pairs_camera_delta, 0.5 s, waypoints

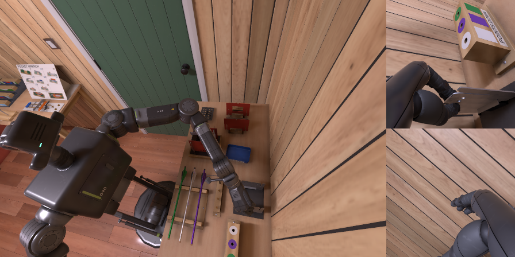R -121 367 428, 46 -83 31, 80 23 -55, 96, tips 15 -12 123, 21 106 124, 4 106 125, -13 107 122, -28 104 102. L 241 341 783, 67 49 55, 3 -76 64, 0, tips 15 -38 124, 24 -49 125, 6 -54 125, -10 -43 56, -22 -41 51. Base. Camera 981, -17 -54 -82

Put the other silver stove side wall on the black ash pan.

R: position x=-1 y=+0 z=+0 rotation rx=+0.0 ry=+0.1 rz=+0.0 | L: position x=+3 y=+1 z=+0 rotation rx=+0.3 ry=-0.9 rz=+0.5 thumb thumb_x=+3 thumb_y=-9 thumb_z=-3 index index_x=+0 index_y=+1 index_z=+0 middle middle_x=+0 middle_y=+3 middle_z=-2 ring ring_x=+0 ring_y=+1 ring_z=+0 little little_x=+0 little_y=+0 little_z=+0 | base forward=+0 left=+0 turn_left=+0.0
